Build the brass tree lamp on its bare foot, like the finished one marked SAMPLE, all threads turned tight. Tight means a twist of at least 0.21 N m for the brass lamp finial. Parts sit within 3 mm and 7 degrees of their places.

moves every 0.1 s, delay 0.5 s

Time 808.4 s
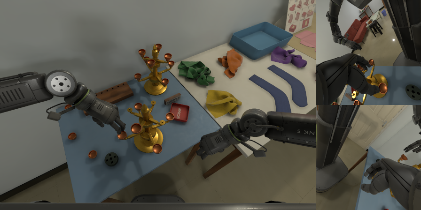C554 R545632292500600500403500475020t513523605i520556605m505556606r492534555l482533550e623555264 L458611308501600501404501530054t513495605i520428605m505428605r492466555l482467550e380553275 E500554

L460562494500480501500
L463563494500481501500
L468560495501484501500e503514502
L475554496501487501500e505515508
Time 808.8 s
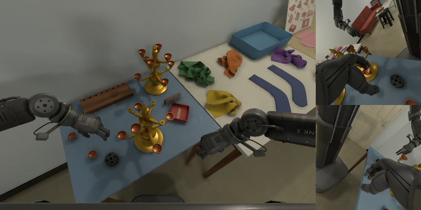C554 R545632292500600500403500475020t513523605i520556605m505556606r492534555l482533550e623555265 L442627307501600500400501505054t513495605i520428605m505428605r492466555l482467550e374555261 E500554

L483546497501491501500
L490536498
L496524499
L499513499
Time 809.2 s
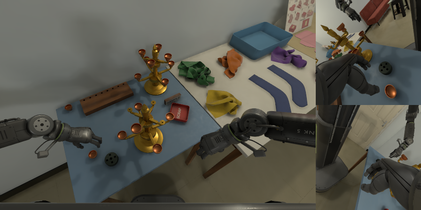C554 R545632292500600500403500475020t513523605i520556605m505556606r492534555l482533550e623555265 L429647306501600500401500483054t513495605i520428605m505428605r492466555l482467550e373558256 E500554

hold
hold
hold
hold
